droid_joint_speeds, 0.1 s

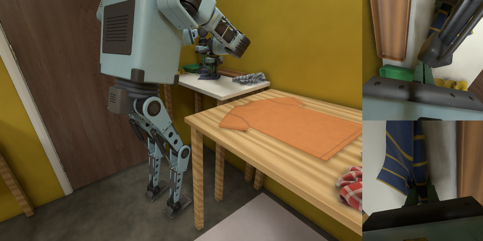R joints 70 16 -70 82 54 -92 -15, 483 -60 816, 0 1 -100, 97 -26 0, 21. L joints 72 10 -55 76 47 -102 -56, 539 67 883, 3 -1 -100, -96 27 -4, 2. Torso joints 476. Base. Camera -597 -796 1127, 63 63 -44, 69 -73 -6

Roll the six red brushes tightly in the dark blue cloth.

[0.00, 0.00, 0.00, 0.00, 0.00, 0.00, 0.00, 0.82, 0.00, 0.00, 0.00, 0.00, 0.00, 0.00, 0.00, 0.97, 0.000, 0.000, 0.000, 0.00]
